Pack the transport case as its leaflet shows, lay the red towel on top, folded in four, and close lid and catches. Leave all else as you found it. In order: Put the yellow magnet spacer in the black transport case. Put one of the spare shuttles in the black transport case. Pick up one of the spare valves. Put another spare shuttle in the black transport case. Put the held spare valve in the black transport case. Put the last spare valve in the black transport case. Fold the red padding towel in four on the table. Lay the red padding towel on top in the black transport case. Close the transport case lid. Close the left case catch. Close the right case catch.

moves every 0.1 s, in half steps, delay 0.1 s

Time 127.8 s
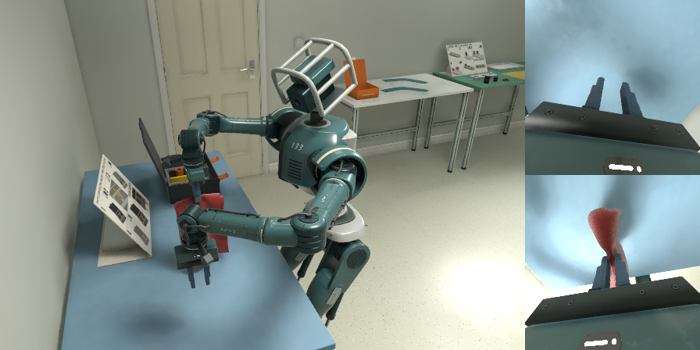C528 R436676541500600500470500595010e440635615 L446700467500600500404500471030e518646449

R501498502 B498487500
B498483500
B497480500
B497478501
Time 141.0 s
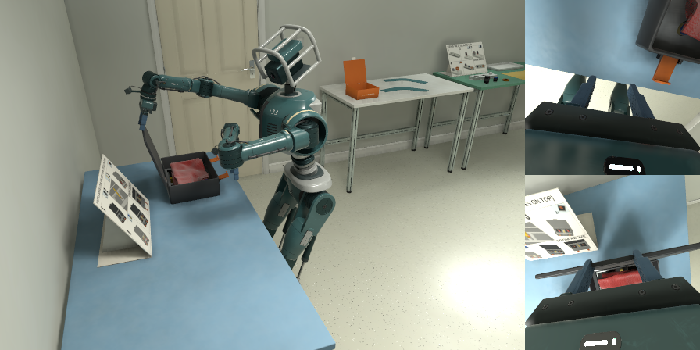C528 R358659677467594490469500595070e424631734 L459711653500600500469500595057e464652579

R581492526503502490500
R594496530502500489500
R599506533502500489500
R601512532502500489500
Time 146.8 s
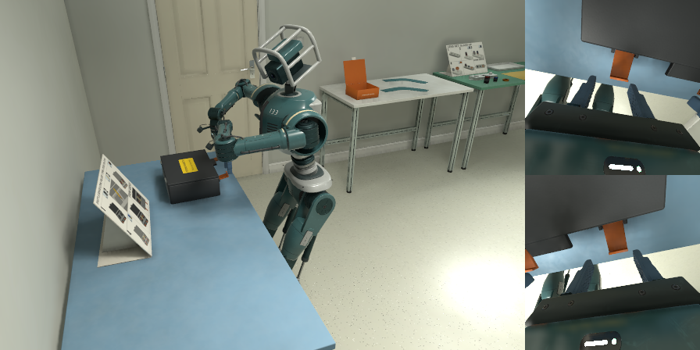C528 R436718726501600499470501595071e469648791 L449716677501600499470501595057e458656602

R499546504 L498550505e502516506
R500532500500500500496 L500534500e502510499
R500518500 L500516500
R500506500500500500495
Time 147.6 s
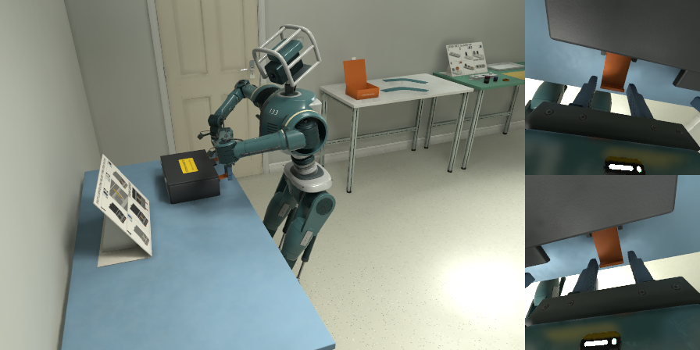C528 R435727728502600500470501595054e469649791 L449726679500600500470500595053e458661605

hold
R500500500500500500496 L500500500500500500496
hold
R500500500500500500496 L500500500500500500496
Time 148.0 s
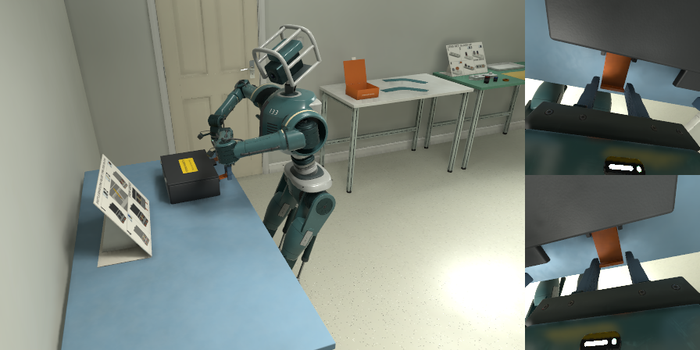C528 R435727728502600500470501595046e469649791 L449726679500600500470500595045e458661605

hold
R500500500500500500496 L500500500500500500496
hold
R500500500500500500496 L501500502500500500496
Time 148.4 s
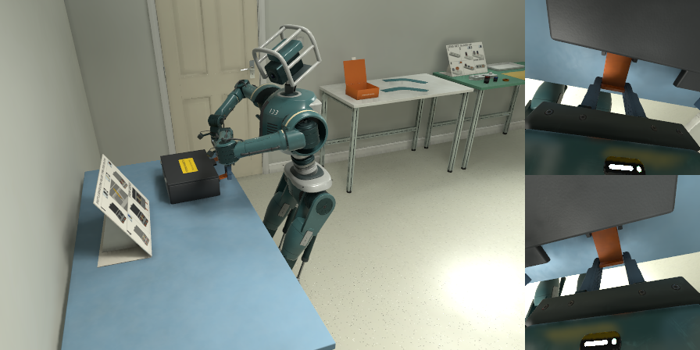C528 R435727728502600500470501595038e469649791 L449726679500600500470500595037e458661605

hold
R500500500500500500496 L501500502502502499496
hold
hold
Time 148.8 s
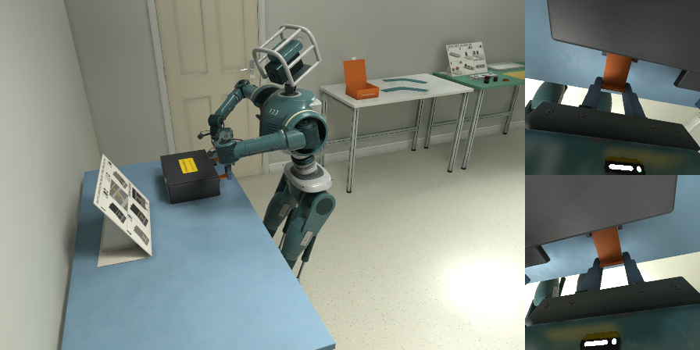C528 R435727728502600500470501595036e469649791 L449726678500600500470500595036e458661605

L501500502500500500500
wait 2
R497490499 L497492503
R493480498 L492482503
R486470496 L485472501
R479468495 L478468497
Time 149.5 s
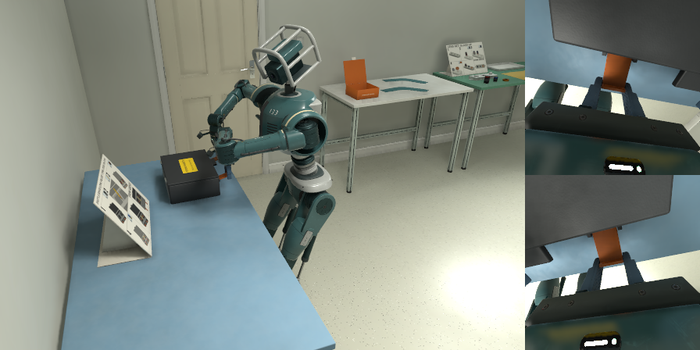C528 R435725728502600500470500596036e469649790 L449724678501600500470500595036e458660605

R473470490 L471470496
R469476490 L466474493
R466482489 L461482493
R464488489 L459488491
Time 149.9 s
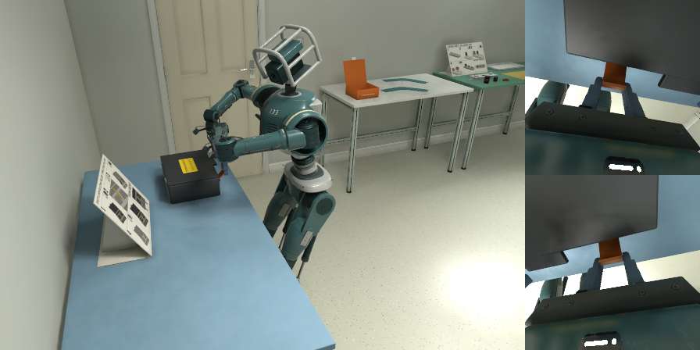C528 R430719726502600500471500596036e466649789 L445718677501600500470500595036e458657604

R469492490 L466494493
R476496494 L473500497
R488498496 L483502500
R495500498
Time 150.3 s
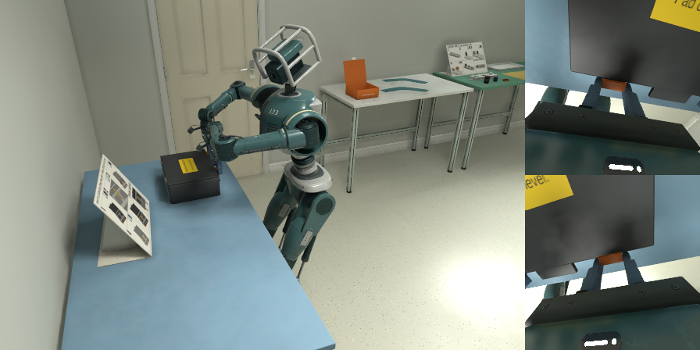C528 R424717724502600501470500596036e461650787 L438716675501600500470500595036e458656603

hold
hold
R498500501500500500500 L498500501500500500500
hold
hold
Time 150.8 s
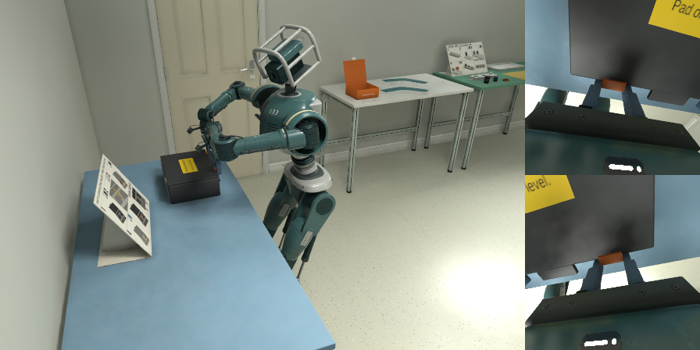C528 R424717724502600501470500595036e461650787 L438716675501600500470500595036e458656603

hold
R500500500 L500500500
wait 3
R500500500500500500518 L500500500500500500518
hold
hold
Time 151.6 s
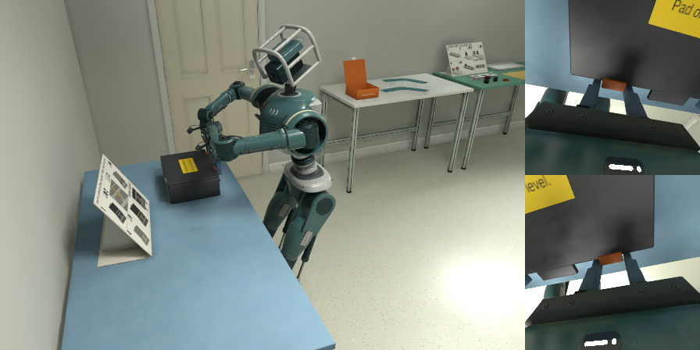C528 R424717724502600501470500595044e461650787 L438716675501600500470500595044e458656603

hold
hold
hold
R507496502498500501500 L506496504
R517488507 L516488509
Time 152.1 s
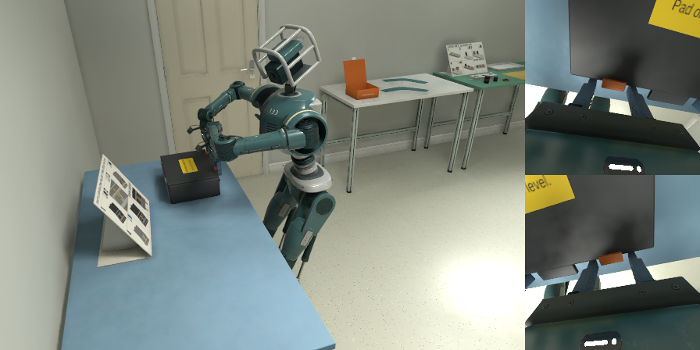C528 R424717724502600501470500595054e461650787 L438716675501600500470500595054e458656603

R533474514499500503500 L534474511501502502500
R541460519499500503513 L546460509501500502513
R535442528 L545442497
R523430534499500498522 L537430485499500498523
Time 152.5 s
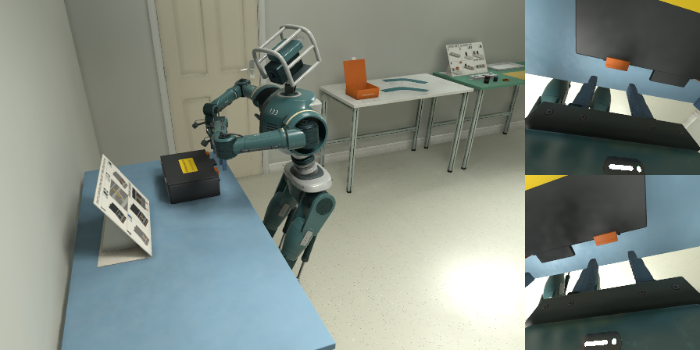C528 R431711728501600500470501595059e468648790 L446710677499600500470500595054e458654603

R512428534 L527428480
R507434531502500499507 L522434479500500500526
R504452524 L515450484500500500500
R503470514 L509470488
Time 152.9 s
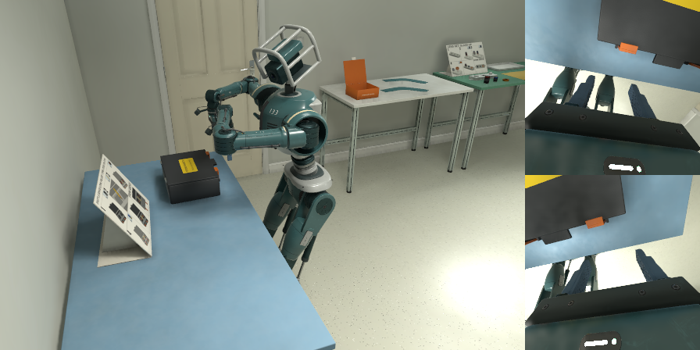C528 R434696734501600500470501595079e478645794 L451695673499600500470499595065e458647599

R500486506 L505486496
L502496499
hold
hold
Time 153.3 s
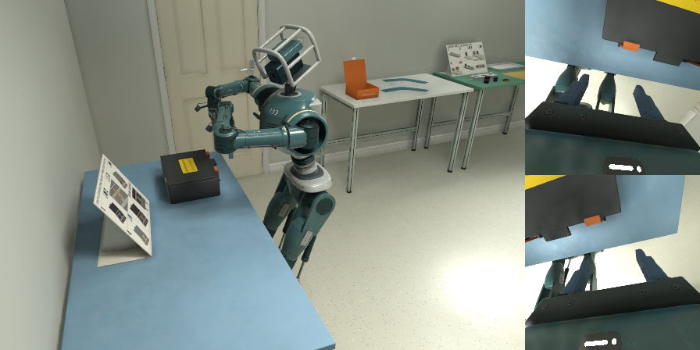C528 R434693736501600500470500595079e479645794 L452692672500600500470500595080e458645598

hold
hold
hold
hold
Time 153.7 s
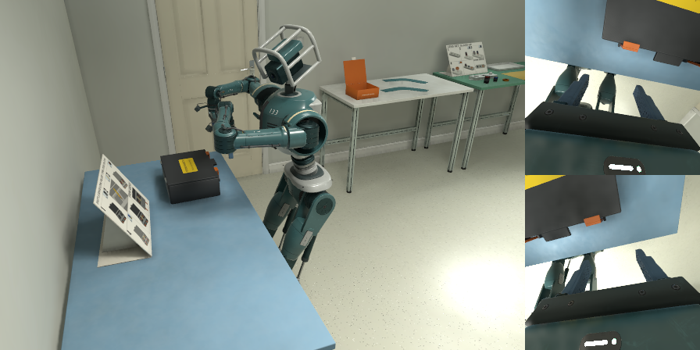C528 R434693736501600500470500595079e479645794 L452692672500600500470500595080e458645598

hold
hold
hold
hold
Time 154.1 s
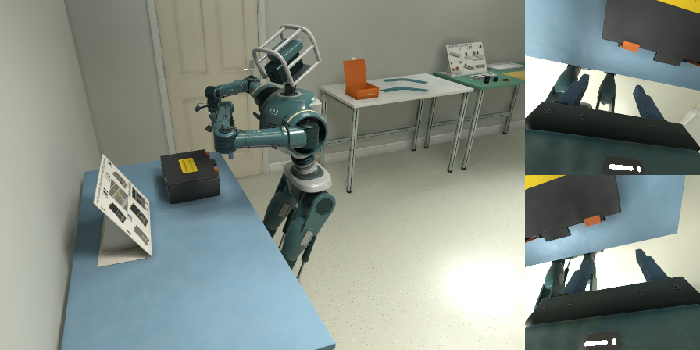C528 R434693736501600500470500595079e479645794 L452692672500600500470500595080e458645598

done
